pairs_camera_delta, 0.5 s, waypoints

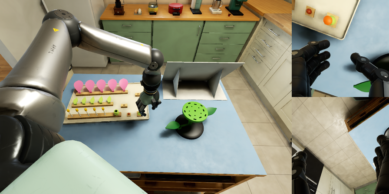R 539 118 210, 0 67 74, -83 -41 37, 126, tips 0 -75 145, 23 74 147, 0 74 147, -23 74 147. L 14 62 747, -4 61 79, 94 -25 24, 38, tips 0 29 145, 23 -28 147, 0 -27 147, -23 -28 147. Base. Head 34 48. Camera 718, 0 -67 -74

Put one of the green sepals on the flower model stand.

R: position x=+0 y=+0 z=+0 | L: position x=-75 y=-25 z=+35 rotation rx=-0.8 ry=-33.5 rz=-37.7 grip=-3 thumb thumb_x=+0 thumb_y=-2 thumb_z=+1 index index_x=+0 index_y=+2 index_z=-1 middle middle_x=+0 middle_y=+1 middle_z=+1 ring ring_x=+0 ring_y=+2 ring_z=-1 | base forward=+0 left=+0 turn_left=+0.0 | head pan=+0.1 tilt=+0.0
